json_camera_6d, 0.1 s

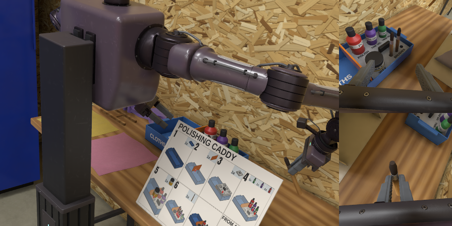R 373 167 1355, -46 60 66, 34 -56 75, 13. L -9 27 1639, 76 65 5, -25 36 -90, 80. Base. Camera 846, 8 -92 -39
{"right": {"position": [0.373, 0.167, 1.355], "rotation": [-0.822, -0.568, -0.050, 0.342, -0.561, 0.754], "gripper": 0.013}, "left": {"position": [-0.009, 0.027, 1.639], "rotation": [0.600, -0.674, -0.432, -0.246, 0.359, -0.901], "gripper": 0.080}, "base": [0.000, 0.000, 0.000]}

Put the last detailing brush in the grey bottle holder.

{"right": {"position": [0.355, 0.149, 1.389], "rotation": [-0.725, -0.688, -0.027, 0.446, -0.498, 0.743], "gripper": 0.006}, "left": {"position": [-0.009, 0.027, 1.639], "rotation": [0.599, -0.675, -0.432, -0.246, 0.358, -0.901], "gripper": 0.080}, "base": [0.000, 0.000, 0.000]}
